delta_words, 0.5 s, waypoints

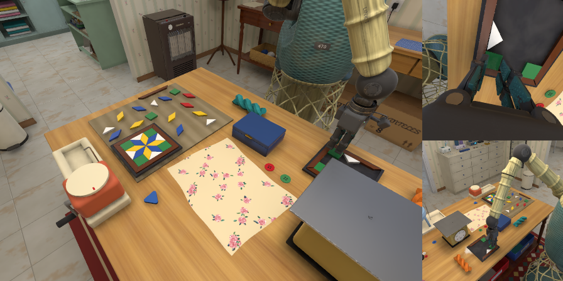R 429 518 489, 0 100 0, -75 0 -66, 27. Base. Camera 577, -1 71 70, 100 1 0

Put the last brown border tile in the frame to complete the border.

R left 124 up 47 away 70 cw 15 B500500500
